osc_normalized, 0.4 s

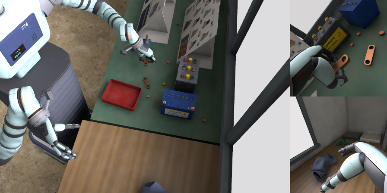R 488 -217 348, 69 40 -61, 52 -86 2, 81, tips 13 -10 103, 18 89 104, 3 90 105. L 442 344 81, 1 1 -100, -96 -27 -1, 7, tips 15 -26 90, 15 -53 91, 5 -38 52. Base. Camera 811 -365 1153, -23 43 -87, 87 49 2

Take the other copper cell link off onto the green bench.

[0.000, 0.000, 0.000, 0.000, 0.000, 0.000, -1.00, 0.000, 0.000, 0.000, 0.000, 0.000, 0.000, 0.000, 0.000, 0.000, -0.262, -0.088, -0.371, -0.004, -0.001, -0.014, 1.00, 0.000, 0.000, 0.000, -0.001, -0.007, 0.001, 0.000, 0.000, 0.000, 0.000, 0.000, 0.000]
